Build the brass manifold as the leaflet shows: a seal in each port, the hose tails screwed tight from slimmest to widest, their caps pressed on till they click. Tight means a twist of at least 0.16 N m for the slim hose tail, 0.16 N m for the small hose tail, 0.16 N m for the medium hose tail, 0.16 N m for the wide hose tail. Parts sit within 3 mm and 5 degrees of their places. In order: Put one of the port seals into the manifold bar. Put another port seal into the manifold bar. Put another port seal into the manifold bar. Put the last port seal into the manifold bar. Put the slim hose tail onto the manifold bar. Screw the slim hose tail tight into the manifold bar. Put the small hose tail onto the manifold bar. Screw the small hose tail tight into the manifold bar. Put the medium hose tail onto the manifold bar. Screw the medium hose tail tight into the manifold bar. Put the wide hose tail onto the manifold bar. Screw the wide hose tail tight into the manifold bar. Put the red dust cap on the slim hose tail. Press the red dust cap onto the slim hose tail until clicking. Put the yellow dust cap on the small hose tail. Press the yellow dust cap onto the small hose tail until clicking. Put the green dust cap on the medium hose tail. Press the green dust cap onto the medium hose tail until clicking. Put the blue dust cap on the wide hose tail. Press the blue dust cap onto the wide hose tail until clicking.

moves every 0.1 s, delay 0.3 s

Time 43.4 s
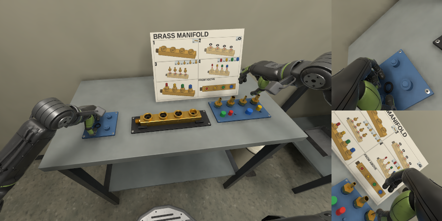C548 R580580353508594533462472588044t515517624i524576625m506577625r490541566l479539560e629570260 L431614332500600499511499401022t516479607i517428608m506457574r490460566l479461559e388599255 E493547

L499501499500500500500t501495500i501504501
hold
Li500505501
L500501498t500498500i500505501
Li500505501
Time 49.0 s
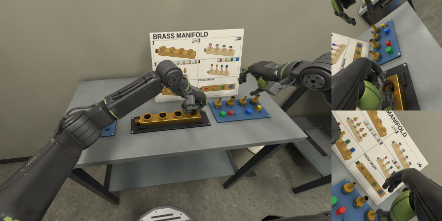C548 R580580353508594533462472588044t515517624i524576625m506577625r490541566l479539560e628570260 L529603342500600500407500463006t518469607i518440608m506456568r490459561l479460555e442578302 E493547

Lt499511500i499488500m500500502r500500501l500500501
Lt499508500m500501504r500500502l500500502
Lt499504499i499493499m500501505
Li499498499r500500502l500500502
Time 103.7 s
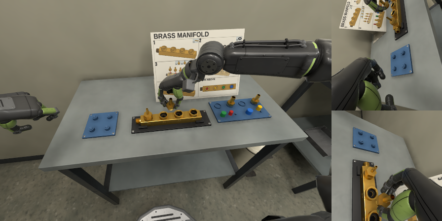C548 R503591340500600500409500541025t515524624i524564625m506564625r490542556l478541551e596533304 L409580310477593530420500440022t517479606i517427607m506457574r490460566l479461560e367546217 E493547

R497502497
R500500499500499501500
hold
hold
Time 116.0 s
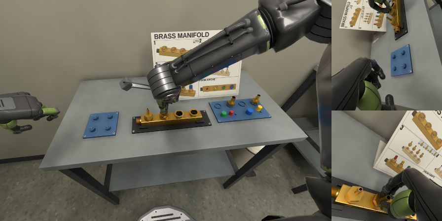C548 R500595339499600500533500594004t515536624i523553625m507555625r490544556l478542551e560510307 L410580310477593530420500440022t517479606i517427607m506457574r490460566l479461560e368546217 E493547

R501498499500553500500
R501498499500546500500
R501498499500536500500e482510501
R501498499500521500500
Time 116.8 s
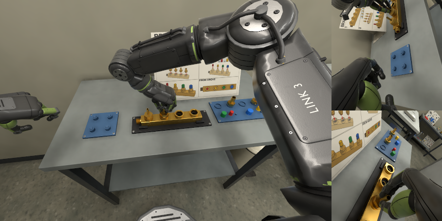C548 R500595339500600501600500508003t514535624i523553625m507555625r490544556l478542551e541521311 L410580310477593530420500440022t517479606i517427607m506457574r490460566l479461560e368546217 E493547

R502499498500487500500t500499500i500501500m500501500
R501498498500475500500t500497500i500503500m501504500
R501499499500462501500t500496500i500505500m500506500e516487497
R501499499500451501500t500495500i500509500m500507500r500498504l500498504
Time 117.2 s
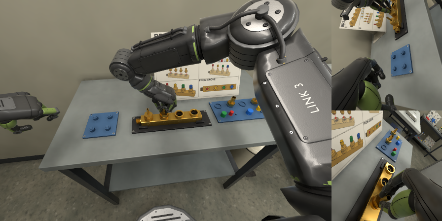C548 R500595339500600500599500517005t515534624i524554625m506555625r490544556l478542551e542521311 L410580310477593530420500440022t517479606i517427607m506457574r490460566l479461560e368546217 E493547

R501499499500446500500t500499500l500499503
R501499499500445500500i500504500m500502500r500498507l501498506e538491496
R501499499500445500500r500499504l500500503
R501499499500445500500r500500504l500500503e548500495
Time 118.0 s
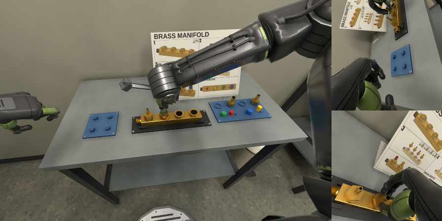C548 R499595339501600499491501600017t515531624i524563625m507563625r490541564l478540557e573516308 L410580310477593530420500440022t517479606i517427607m506457574r490460566l479461560e367546217 E493547

R501500499499462501500r500499501
R501498500500466501500
R502499501500468501500l501499501e512510499
R502499501500470501500
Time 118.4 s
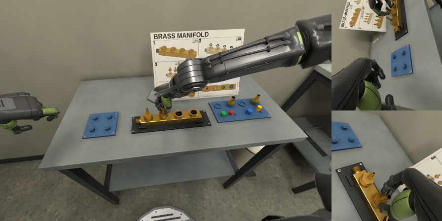C548 R499595338501600500432501573017t515531624i524563625m507563625r490541566l478540559e585518304 L409580310477593530420500440022t517479606i517427607m506457574r490460566l479461560e367546217 E493547

R501498500500469501500
R501499499500466500500
R502500500500465500500
R502500500500462500500e492529512
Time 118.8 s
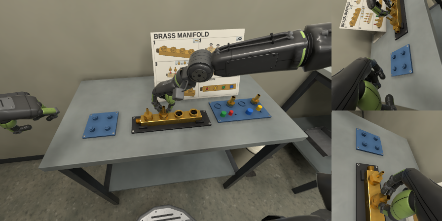C548 R499595339500600500406500535017t515531624i524563625m507563625r490540566l479539560e590526305 L409580310477593530420500440022t517479606i517427607m506457574r490460566l479461560e367546217 E493547

R501499499500455500500
R500499499500449500500
R500500499500445501500e459517517
R501500499500445501500
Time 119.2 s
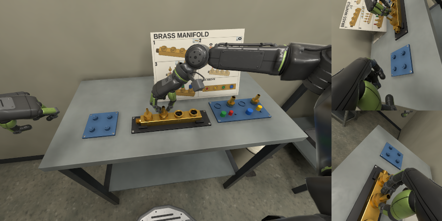C548 R499595339501600500402501479017t515531624i524563625m507563625r490540566l479539560e587539311 L409580310477593530420500440022t517479606i517427607m506457574r490460566l479461560e367546217 E493547

R501499499501445500500
R501499499501445499500e445500508
R501499499501445499500
R501499500501449499500
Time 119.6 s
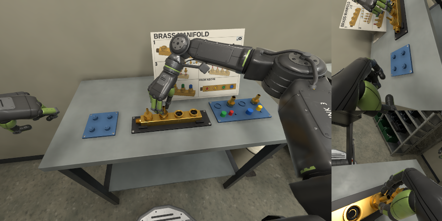C548 R499595339499600500449500414017t515531624i524563625m507563625r490540566l479539560e568545317 L409580310477593530420500440022t517479606i517427607m506457574r490460566l479461560e367546217 E493547

R501499499501457499500e464492498
R502499500501469499500e474485497
R502499500501484499500
R502499500501495499500
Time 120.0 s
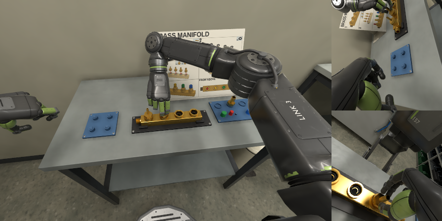C548 R499595338498600500520500402017t515531624i524563625m507563625r490540566l479539560e550544318 L410580310477593530420500440022t517479606i517427607m506457574r490460566l479461560e368546217 E493547

R502499500
hold
Rt500505500i500497500m500495500
hold
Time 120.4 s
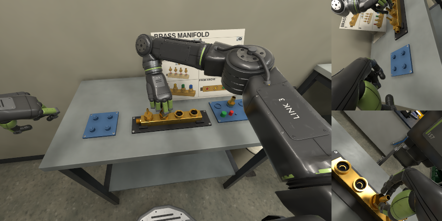C548 R499595339499600500534500406017t515531624i524563625m507563625r490540566l479539560e547542317 L410580310477593530420500440022t517479606i517427607m506457574r490460566l479461560e368546217 E493547

Rt500505500i500497500m500495500
Ri500496500m500495500
Rt500499500m500495500
Rt500499500i500496501m499500500
Ri500496500
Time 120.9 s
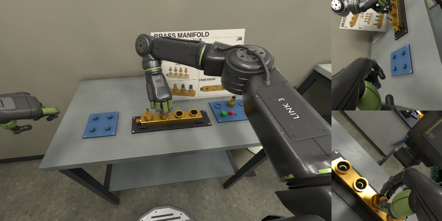C548 R499595339499600500533501406009t515535625i524560625m507558625r490540566l479539560e547542317 L410580310477593530420500440022t517479606i517427607m506457574r490460566l479461560e368546217 E493547

Ri500495500m500501499
Rt500504499i500498499m500498499
Rt501508498i499497499m500495499r500500498l500500498
R501499499500504500500t501509497i499497498m500495498r500500497l500500497
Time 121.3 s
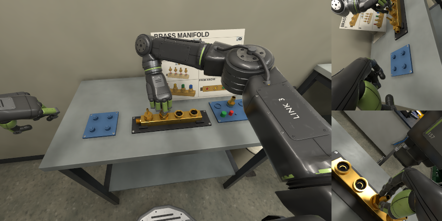C548 R499595339500600501533501406008t515533625i524555626m506557626r490540566l479539560e547542317 L410580310477593530420500440022t517479606i517427607m506457574r490460566l479461560e368546217 E493547

R501499499500515500500t501509497i499496498m500495498l501500497
R501499499501529500500t501510497i499495498r500500497l501501497
R501499499501542500500r500500497e531500501
R501499499500551501500m499494498l500500498
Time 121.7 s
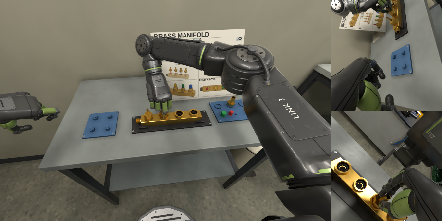C548 R499595339500600500529501404005t515535624i524555625m506556625r490540564l479539558e548542318 L410580310477593530420500440022t517479606i517427607m506457574r490460566l479461560e368546217 E493547

R501499499500554501500t503510497m499494497r500500497l500500498e549496496
R501499499500555500500t503509497l500500498
R500499499500556500500t503510497r500501497l500501498
R500499499500555501500t503511497i498495498m500494497l500501498e548487484
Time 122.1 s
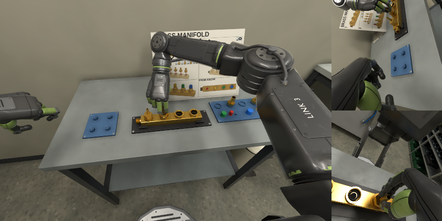C548 R499595339500600501465501406004t514536624i524554625m506556625r491540561l479539555e565542317 L410580310477593530420500440022t517479606i517427607m506457574r490460566l479461560e367546217 E493547

R501499499500555501500t503509498i498496499m500495498r499501498
R501499500500553501500r499501499l500501499e529471481
R500499500501547501500t503510496i499495498l500501499
R500499500501541501500t503512496i499494497m500493497r500502499
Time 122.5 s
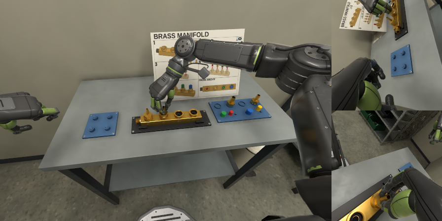C548 R499595339502600500408502462003t514536624i524554625m506555625r491541558l479541552e584536311 L409580310477593530420500440022t517479606i517427607m506457574r490460566l479461560e367546217 E493547

R500499500500535501500t503510497i499495498m500494497e490455485
R500499500500527501500t503509498i499496499m500495498
R500499500500522500500e473456486
R501499500500520500500e463455483
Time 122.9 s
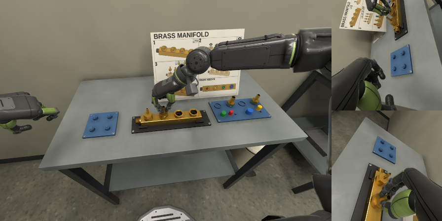C548 R499595339501600500404501527003t514536624i524553625m506555625r490542556l478542551e587519304 L409580310477593530420500440022t517479606i517427607m506457574r490460566l479461560e367546217 E493547

R501499500500520500500t504512496i498496498m500495497e459458481
R502500500500520500500t504511496e466471485
R502500499499522500500t504510497i498497499e483488494
R502499500499525500500e499503503
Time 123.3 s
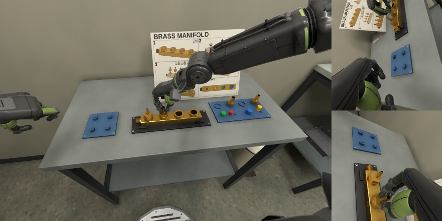C548 R499595339500600500417500556003t514536624i524553625m506555625r490543556l478542551e573501297 L409580310477593530420500440022t517479606i517427607m506457574r490460566l479461560e367546217 E493547

R501499500500527500500i499494498m500493497e506512510
R501499500501528500500e504516512
R501499500501535500500t503509498i499495498m500494498e497519516
R501499500500546500500t503509497e481515516
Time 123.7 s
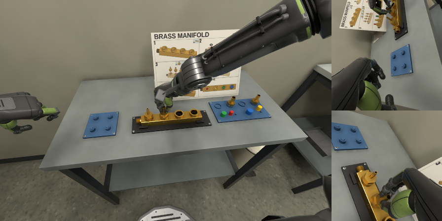C548 R500595339500600499441501580004t514536624i524555626m506556625r490543556l478542551e571500297 L410580310477593530420500440022t517479606i517427607m506457574r490460566l479461560e368546217 E493547

R501499501500552500500t503510497m499494497e465510514
R501499500501555500500t503512496i498495498e465521518
R501499500501556500500t504514496i498495498m499494497e469531521
R502499500500556500500t504514495i498494498
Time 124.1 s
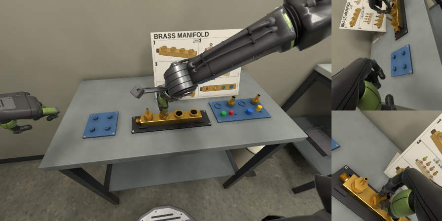C548 R499595339499600499495501600004t515536624i524554625m507555625r490543556l478542551e564506304 L409580310477593530420500440022t517479606i517427607m506457574r490460566l479461560e367546217 E493547

R502499500499555500500
R501499500499555500500m500494497
R501499499500550500500
R501499499500541500500
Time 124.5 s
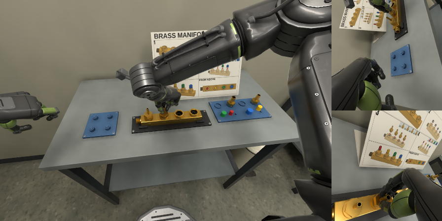C548 R499595339499600500569501572003t514536624i523554625m506555625r490543556l478542551e550516310 L410580310477593530420499440022t517479606i517427607m506457574r490460566l479461560e368546217 E493547

R502499500500527500500e486507501
R502498499500511500500
hold
Rt504512497i499495498
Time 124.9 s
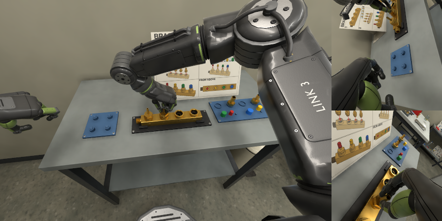C548 R499595339499600500599501513003t514536624i524554625m506555625r490543556l478542551e541522311 L410580310477593530420500440022t517479606i517427607m506457574r490460566l479461560e368546217 E493547

Rt504509497i499496498m500495497
Rt502504499i500498499m500498499
R502499499500499500500t500500499i499500500m500501500
R502499499500491500500t500498500i500502500m500503500
R501499499500480500500t500497500i500504500m500505500
R501499499500467500500t500495500i500509500m500507500r500499502l500499501
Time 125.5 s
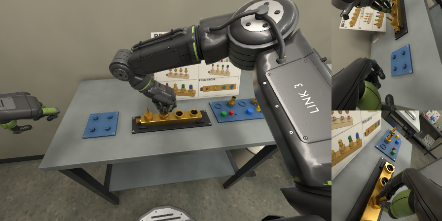C548 R499595339499600501600501509005t514535624i524554625m506555625r490543556l478542551e541522311 L410580310477593530420500440022t517479606i517427607m506457574r490460566l479461560e368546217 E493547

R501499499499455500500t501496500r500499504l500499503e521487497
R501499500499448500500t501499500i500504500r500497505l501497504
R501499499500446500500r500499506l501499505e536488496
R501499499500446501500
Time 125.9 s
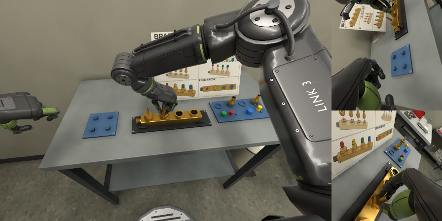C548 R500595339499600500590501544016t514530624i524561625m506561625r490542557l478541552e547518310 L410580310477593530420500440022t517479606i517427607m506457574r490460566l479461560e368546217 E493547

R501499499500446501500t500501500r500501503l500500503e547498495
R501499499500446501500r500500502
R501499499500446500500r500500502l500500502e550508493
R501500499500450501500
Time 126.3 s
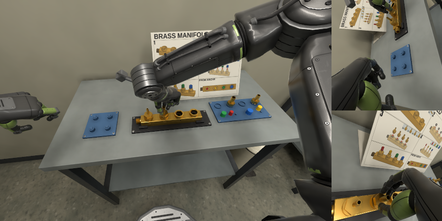C548 R499595339500600499530501595018t515530624i524563625m506563625r490541564l479540557e565515309 L410580310477593530420500440022t517479606i517427607m506457574r490460566l479461560e368546217 E493547

R501500499500455501500e534507492
R502500499499460501500e522502492
R501498500500463501500
R501499501500466501500
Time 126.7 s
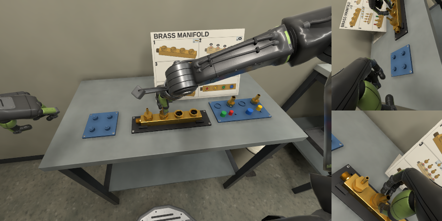C548 R499595339501600499455501589017t515531624i524563625m506563625r490541566l479539559e583518305 L409580310477593530420500440022t517479606i517427607m506457574r490460566l479461560e367546217 E493547

R501499501500467501500e517531505
R501498500500466501500e516544509
R502500500500464500500
R502500500500462500500
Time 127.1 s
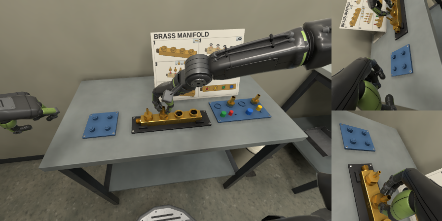C548 R499595339501600500416501553017t515531624i524563625m506563625r490541566l479539559e590524305 L409580310477593530420500440022t517479606i517427607m506457574r490460566l479461560e367546217 E493547

R501499499500458500500
R501499499500454500500
R501499499500450500500
R500500499500447501500e457513517
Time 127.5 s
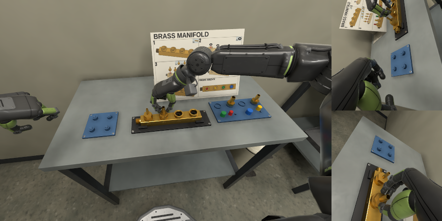C548 R499595339501600500400501503017t515531624i524563625m506563625r490541566l479539559e590540309 L409580310477593530420500440022t517479606i517427607m506457574r490460566l479461560e367546217 E493547

R500500499501446501500
R501499499501445500500
R501499499501445499500e445498508
R501499499501445499500
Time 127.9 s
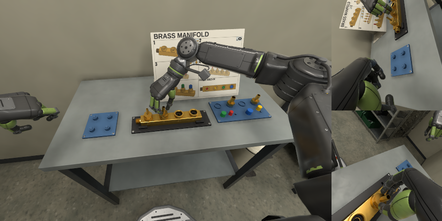C548 R499596339500600500425500434017t515531624i524563625m506563625r490541566l479539559e574547316 L409580310477593530420500440022t517479606i517427607m506457574r490460566l479461560e367546217 E493547

R501498499501449499500e452491501
R502499500501458499500e464486498
R502499500501471499500e476486497
R502499500501486499500
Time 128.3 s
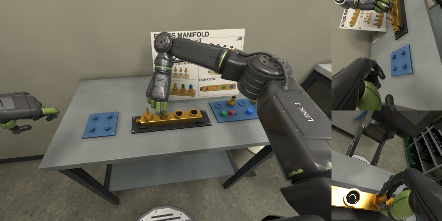C548 R499595338498600500497500400017t515531624i524563625m506563625r490541566l479539559e553546318 L409580310477593530420500440022t517479606i517427607m506457574r490460566l479461560e368546217 E493547

hold
hold
hold
Rt500505500i500495500m500496500
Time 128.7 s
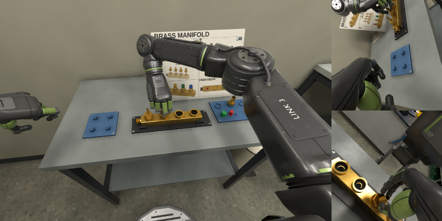C548 R499595339499600500531501405017t515531624i524563625m506563625r490541566l479539559e548543318 L410580310477593530420500440022t517479606i517427607m506457574r490460566l479461560e368546217 E493547

hold
Rt500505500i500495500m500495500
Rt500505500i500495500m500495500
Rt500499500i500495500m500495500
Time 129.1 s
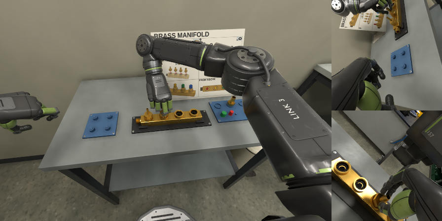C548 R499595339499600501531501405011t515534624i524559625m506560625r490541566l479539559e547542318 L410580310477593530420500440022t517479606i517427607m506457574r490460566l479461560e368546217 E493547

Ri500494500m500498500
Rt500506498i499498499m500498499
Rt501514496i499497498m500497498r500500497l500500498
Rt501516495i498497497m500496497
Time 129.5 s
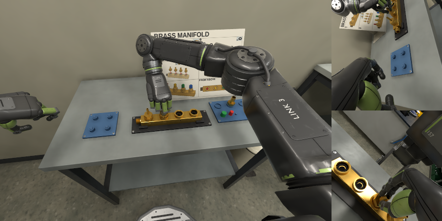C548 R499595339499600501531501405007t515534625i524555626m506556626r490541566l479539559e547542318 L410580310477593530420500440022t517479606i517427607m506457574r490460566l479461560e368546217 E493547

Rt501511497m500496498r500500497l501500497
R501499498500505500500r500500497
R501499498500516500500m499495498l501501498
R501499498500530500500t501511497i499495499r500500497l500500498
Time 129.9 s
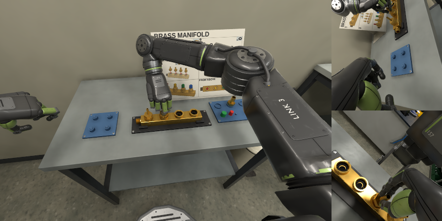C548 R499595339499600501531501405004t515537624i524556625m507557625r490541563l479539557e547542317 L410580310477593530420500440022t517479606i517427607m506457574r490460566l479461560e368546217 E493547

R501499498500543500500t502512496m499494498r500500497l500500498e532500501
R501499498500551500500t503514495i499494498m500494497l500500498
R500500498500554500500t504514495r500501497l500501498e548497496
R500500498500555501500m500494497l500501498
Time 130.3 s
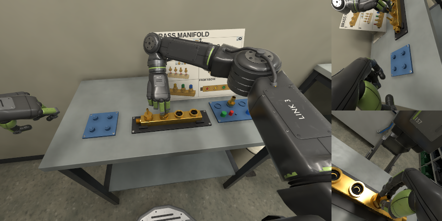C548 R499595339500600501490501400004t513537624i523555625m506556625r490541560l479540554e556543318 L410580310477593530420500440022t517479606i517427607m506457574r490460566l479461560e368546216 E493547

R500499499500555501500e551491487
R501499499500555500500r499501499l500501499
R500499499500555500500e539479482
R500499499500552501500
